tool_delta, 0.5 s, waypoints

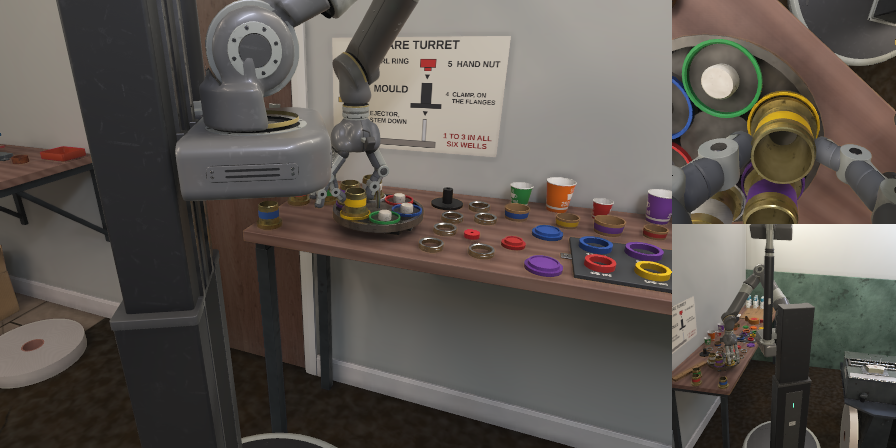R 41 353 1040, 0 100 1, -97 0 -25, 43, tips 0 -35 176, 30 94 176, 0 32 178, -30 95 176. Base. Camera 458, -1 39 92, 100 1 0

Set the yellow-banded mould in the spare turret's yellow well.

R499501502500500500488t500499500i500500500m500499500r500501500 B500500500
